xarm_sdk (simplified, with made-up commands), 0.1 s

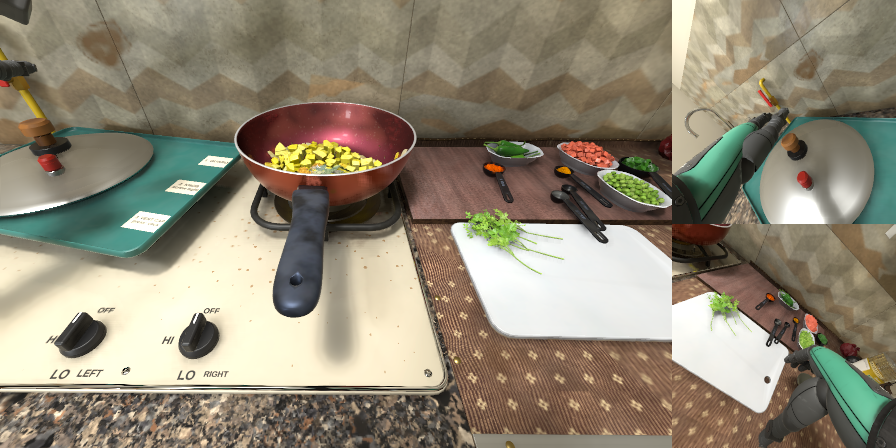R 390 -451 105, 0 0 -100, 100 0 0, 96, tips 15 -12 123, 21 106 124, 4 106 125, -13 107 122, -28 104 102. L 595 433 157, 31 15 -94, -72 -61 -33, 30, tips 62 -100 76, 26 -139 101, 5 -151 105, -18 -136 106, -42 -115 92. Base. Head 0 24. Camera 217 0 305, 76 0 -65, 0 -100 0
right.set_servo_cartesian([390.3, -451.1, 105.3, 180.0, 0.0, 90.0])
right.set_gripper_position(850)
right.move_thumb(14.9, -12.0, 123.1)
right.move_index(21.1, 105.6, 124.2)
right.move_middle(3.9, 106.3, 125.3)
right.move_ring(-12.6, 106.7, 121.6)
right.move_little(-28.2, 104.4, 102.2)
left.set_servo_cartesian([594.8, 432.7, 157.4, -160.6, -4.8, -51.1])
left.set_gripper_position(263)
left.move_thumb(61.5, -100.1, 76.2)
left.move_index(26.3, -139.2, 101.4)
left.move_middle(4.6, -150.6, 104.7)
left.move_ring(-18.0, -135.9, 105.8)
left.move_little(-42.1, -115.2, 92.5)
base.move(0.0, 0.0, 0.0)
head.move(0.0, 24.0)

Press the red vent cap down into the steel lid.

right.set_servo_cartesian([390.4, -451.1, 105.3, 180.0, 0.0, 90.0])
left.set_servo_cartesian([594.7, 432.7, 157.3, -160.6, -4.8, -51.1])
left.set_gripper_position(189)
left.move_thumb(59.5, -93.1, 82.2)
left.move_index(20.3, -119.2, 117.4)
left.move_middle(3.6, -133.6, 116.7)
left.move_ring(-17.0, -130.0, 109.8)
left.move_little(-42.1, -118.2, 89.5)
base.move(0.0, -0.1, 0.0)
